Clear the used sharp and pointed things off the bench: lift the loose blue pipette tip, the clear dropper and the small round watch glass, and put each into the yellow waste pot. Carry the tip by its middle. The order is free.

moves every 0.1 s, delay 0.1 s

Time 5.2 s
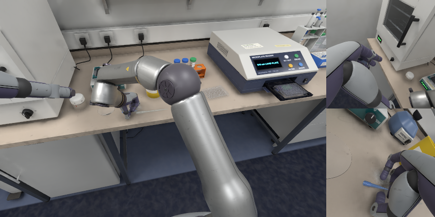C545 R461638380517599501520496598006t517531613i525571614m505536598r489531588 L446542296502569573599491506105t517512636i528385637m506384638r482384634

Ri500495500
Rt500502500i500495500
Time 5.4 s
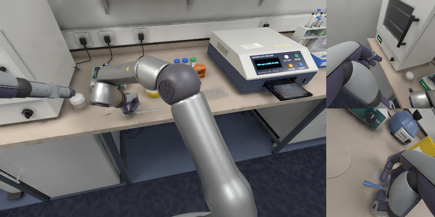C545 R461638380517599501520496598001t517534613i525567614m505536598r489531588 L446542296502569573599491506105t517512636i528385637m506384638r482384634

Rt500502500i500496500
Rt500503500i500496501
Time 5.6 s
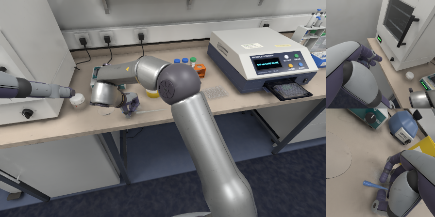C545 R461638380517599501520496598000t517536613i524564614m506536598r489531588 L446542296502569573599491506105t517512636i528385637m505384638r482384634

Rt500503500i500496501
Rt500503500i500496501
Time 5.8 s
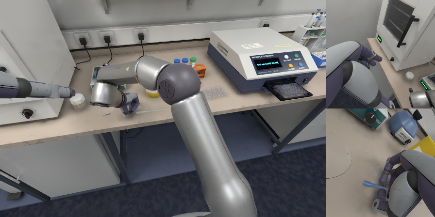C545 R461638380517599501520496598000t517538613i524561614m506536598r489531588 L446542296502569573599491506105t517512636i528385637m506384638r482384634

Rt500504500i500495500
Rt500504500i500496500
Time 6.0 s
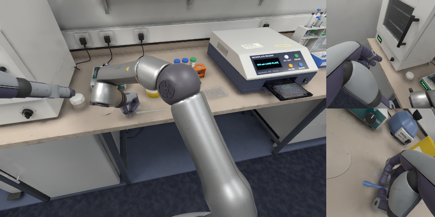C545 R461638380517599501520496598000t517539613i524559614m506536598r489531588 L446542296502569573599491506105t517512636i528385637m506384638r482384634

Rt500504500i500497500
Rt500500499i500500499r500500499
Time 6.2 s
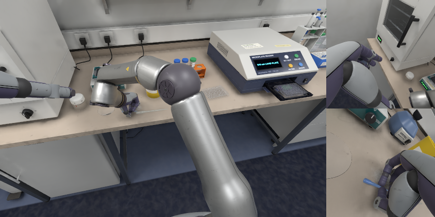C545 R461638380517599501520496598000t517541614i524556614m506536598r489531588 L446542296502569573599491506105t517512636i528385637m505384638r482384634

R500501500t501501497i500498498m500499496r500499496
Rt501504496i500497497m500498495r500498495
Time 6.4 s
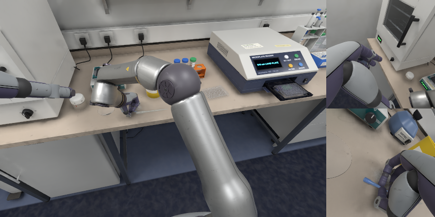C545 R461639380517599501520496598000t517540613i524556613m506536598r489530587 L446542296502569573599491506105t517512636i528385637m506384638r482384634

Ri500497498m500498495r500499495
R500501500t500505497i500496499m500498495r500499495
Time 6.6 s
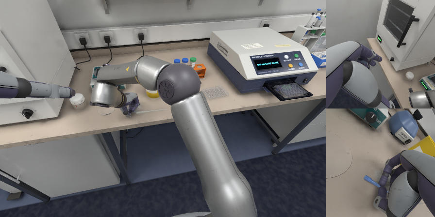C545 R461639380517599501520496598000t518541613i524556613m505534594r489529583 L446542296502569573599491506105t517512636i528385637m505384638r482384634

Rm500498495r500499495
R500502500m500498495r500499495
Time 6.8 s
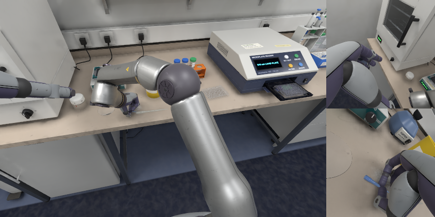C545 R461639380517599501520496598000t518541613i524556613m506534591r489529581 L446542296502569573599491506105t517512636i528385637m506384638r482384634

Rm500499495r500499495
Rm500499495r500499495
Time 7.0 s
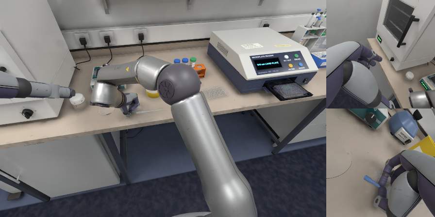C545 R461639380517599501521496598000t518541613i524556613m505532588r489528578 L446542296502569573599491506105t517512636i528385637m505384638r482384634

R500502500m500499495r500500495
Rm500499495r500500496
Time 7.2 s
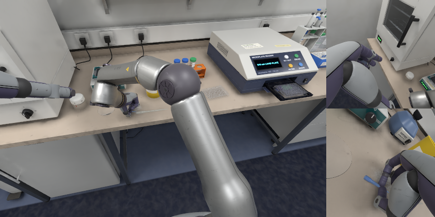C545 R461639380517599501520496598000t518541613i524556613m506532585r489527574 L446542296502569573599491506105t517512636i528385637m506384638r482384634

hold
Rm500500497r500500498
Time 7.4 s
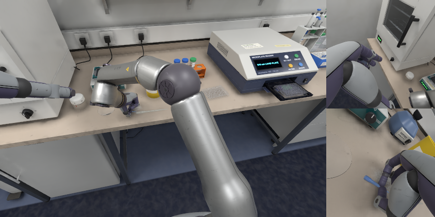C545 R461639380517599501520496598000t518541613i523556613m506531581r489528572 L446542296502569573599491506105t517512636i528385637m505384638r482384634

R500498500
R500492500499499498500
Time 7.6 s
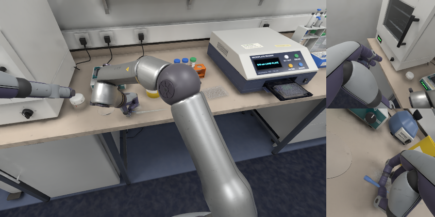C545 R461638380517599501520496598000t518541613i523556613m505531580r489528571 L446542296502569573599491506105t517512636i528385637m505384638r482384634

R502484503500499495500
R506476510500499492500
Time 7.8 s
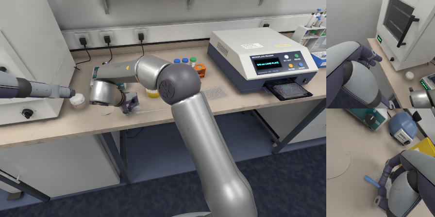C545 R461636380519598500520496598000t518541613i523556613m505531580r489528570 L446542296502569573599491506105t517512636i528385637m505384638r482384634

R511471517500498489500
R517469523500497486500
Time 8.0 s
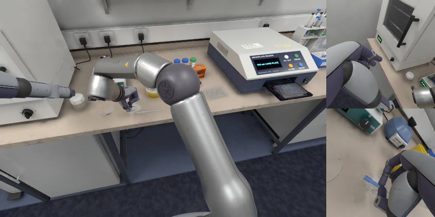C545 R464628384528596501518494598000t518541613i523556613m505531580r489528570 L446542296502569573599491506105t517512636i528385637m505384638r482384634

R520468527501497484500
R521468528501497483500
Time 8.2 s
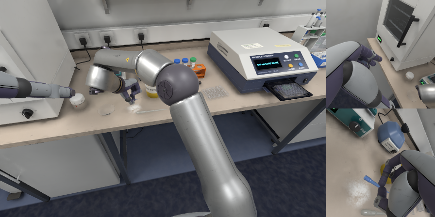C545 R468623389536593502515492599000t518541613i523556613m506531580r489528570 L446542296502569573599491506105t517512636i528385637m505384638r482384634

R520469528501497483500
R520469528501497483500
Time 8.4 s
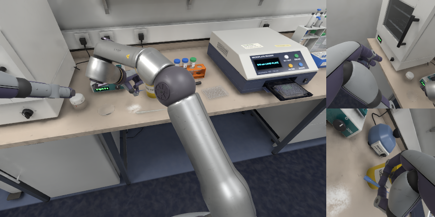C545 R474614396550587503511490599000t518541613i523556613m505531580r489528570 L446542296502568573599491506105t517512636i528385637m505384638r482384634

R521469528501497483500
R521469528501497483500
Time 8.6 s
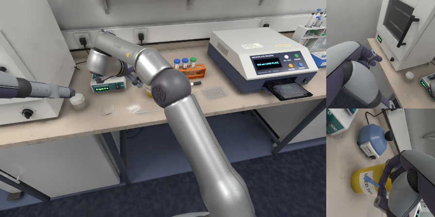C545 R479607402560580505508488599000t518541613i523556613m506531580r489528570 L446542296502568573599491506105t517512636i528385637m505384638r482384634

R521471528500496483500
R519476526500496483500
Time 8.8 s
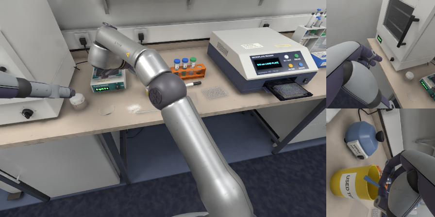C545 R483601407568574506505488599000t518541613i523556613m505531580r489528570 L446542296502568573599491506105t517512636i528385637m506384638r482384634

R516486521501497485500
R508505511501498490500
